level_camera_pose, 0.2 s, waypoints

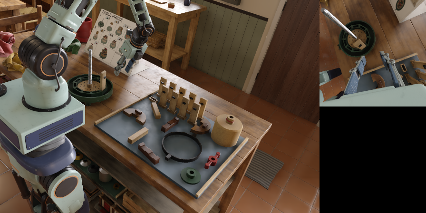R -83 638 1199, -29 91 29, 72 0 70, 54. Base. Camera 830, 8 56 82, 99 -15 0
R479660550471591529572500570054 B500500500

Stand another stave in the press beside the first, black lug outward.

R490660548483592536590500544054
